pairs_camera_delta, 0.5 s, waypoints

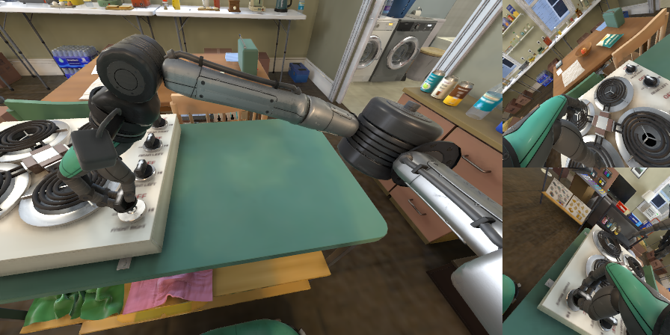R -223 50 310, -2 69 73, -99 11 -13, 8, tips 15 36 124, 23 59 125, 6 59 125, -10 43 56, -22 42 51. L -450 -83 282, -4 68 73, 17 72 -67, 96, tips 15 12 123, 21 -106 124, 4 -106 125, -13 -107 122, -28 -104 102. Base. Head -10 33. Camera 1192, 4 -68 -73

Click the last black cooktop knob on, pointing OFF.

R: position x=-4 y=+8 z=+15 rotation rx=-1.5 ry=-0.4 rz=+1.0 grip=-8 thumb thumb_x=+1 thumb_y=+14 thumb_z=-5 index index_x=-1 index_y=-8 index_z=-3 middle middle_x=+0 middle_y=-6 middle_z=-3 ring ring_x=+0 ring_y=+0 ring_z=+0 little little_x=+0 little_y=+0 little_z=+0 | L: position x=+0 y=+0 z=+0 rotation rx=+0.2 ry=-0.1 rz=+0.0 | base forward=+0 left=+0 turn_left=+0.0
